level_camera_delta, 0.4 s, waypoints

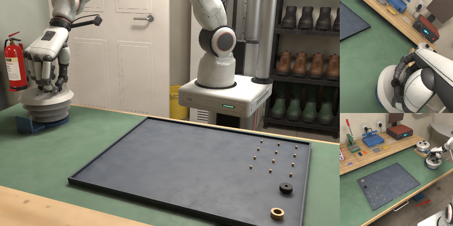R -351 337 1051, -1 100 -1, -35 -1 -94, 6, tips 16 46 154, 32 85 157, 9 63 99, -14 59 88, -31 58 79. Base. Camera 1263, 0 36 93, 100 0 0

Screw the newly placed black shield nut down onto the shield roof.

R501500500500500500499t508497500i493502500m500500500r500500500l501500499 B500500500
